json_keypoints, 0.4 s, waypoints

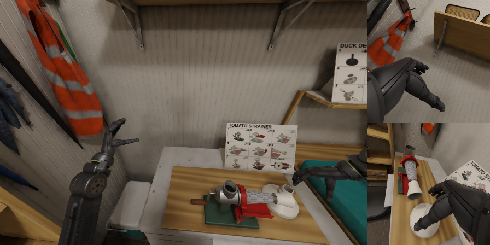R 420 -451 223, -28 14 -95, 62 78 -7, 78, tips 12 -6 104, 18 85 105, 3 85 105, -11 85 103, -23 84 88. L 508 242 401, 77 -64 0, -53 -64 -55, 81, tips 13 10 103, 18 -89 104, 3 -90 105, -11 -90 102, -24 -88 86. Base. Camera 141 5 684, 84 6 -54, 7 -100 0
{"right": {"points": [453.1, -467.2, 337.4, 388.8, -489.0, 226.9, 450.3, -412.4, 219.9], "thumb": [12.1, -6.2, 104.4], "index": [17.7, 84.9, 105.4], "middle": [3.2, 84.9, 105.5], "ring": [-10.8, 85.2, 102.6], "little": [-23.3, 84.5, 87.7]}, "left": {"points": [415.6, 317.8, 400.6, 481.7, 209.2, 372.9, 534.9, 274.0, 428.5], "thumb": [12.7, 10.4, 103.3], "index": [17.7, -89.1, 104.2], "middle": [3.3, -89.6, 105.2], "ring": [-10.5, -90.1, 102.1], "little": [-23.6, -87.9, 85.7]}, "base": [0.0, 0.0, 0.000]}

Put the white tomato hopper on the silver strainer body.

{"right": {"points": [471.1, -558.6, 290.6, 401.0, -516.8, 189.8, 489.6, -474.6, 193.6], "thumb": [12.2, -6.2, 104.5], "index": [17.2, 84.6, 105.4], "middle": [3.3, 85.3, 105.4], "ring": [-10.8, 85.5, 102.6], "little": [-23.4, 84.5, 87.7]}, "left": {"points": [415.7, 317.9, 400.5, 481.8, 209.3, 372.8, 535.0, 274.2, 428.4], "thumb": [12.7, 10.3, 103.3]}}
